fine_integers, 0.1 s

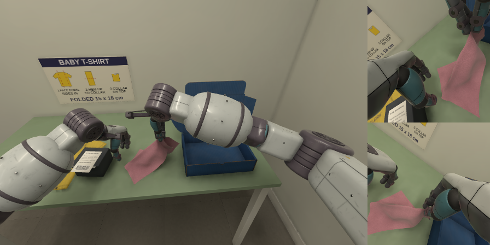R 765 48 943, 0 0 -100, 100 6 0, 0, tips 20 48 154, 32 63 155, 6 62 154. L 762 220 872, 0 1 -100, -98 18 0, 53, tips 22 -21 153, 30 -94 154, 6 -94 155. Base. Head -5 35. Camera 233 -8 1380, 82 -7 -57, -9 -100 0
76519,4840,94306,-21496,-22908,-65,0,2023,4829,15374,3180,6252,15500,647,6181,15363,76224,22023,87188,-20143,24077,117,5254,2151,-2148,15340,2966,-9447,15423,569,-9435,15458,0,0,0,-880,6092

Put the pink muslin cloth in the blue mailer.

76522,4833,94308,-21500,-22904,-69,0,2519,8116,13942,2788,4026,14476,692,5422,14966,75811,20755,85988,-20248,23989,117,5268,2165,-2134,15342,2962,-9456,15420,573,-9444,15453,-3,1,-1,-884,6093
